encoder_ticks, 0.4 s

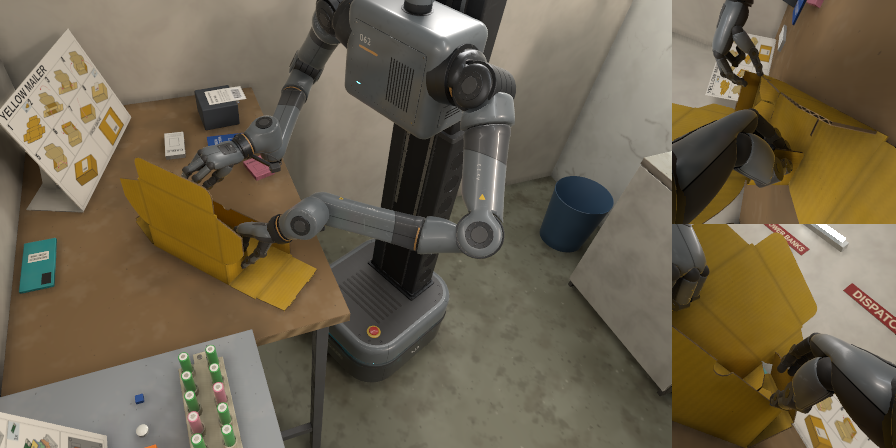R joints -12 39 -32 116 -58 -40 77, 525 -209 901, 68 -18 -71, 73 12 67, 34, tips 16 26 126, 26 73 125, 6 80 125, -13 40 63. L joints 28 41 -59 109 27 -37 -19, 544 4 832, 52 -2 -86, -14 98 -11, 0, tips 15 -40 122, 24 -54 125, 6 -53 123, -13 -54 120. Torso joints 672. Base. Camera 909 673 1743, -48 -49 -72, -75 66 5
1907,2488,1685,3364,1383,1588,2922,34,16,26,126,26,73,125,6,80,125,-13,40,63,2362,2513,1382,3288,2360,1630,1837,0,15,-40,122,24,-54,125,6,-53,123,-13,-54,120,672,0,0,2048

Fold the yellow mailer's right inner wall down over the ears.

1922,2433,1678,3347,1369,1513,2906,88,17,-10,121,28,98,126,6,103,125,-13,40,66,2364,2510,1375,3274,2371,1633,1832,0,19,-63,112,22,-33,115,6,-46,120,-13,-52,119,672,0,0,2048
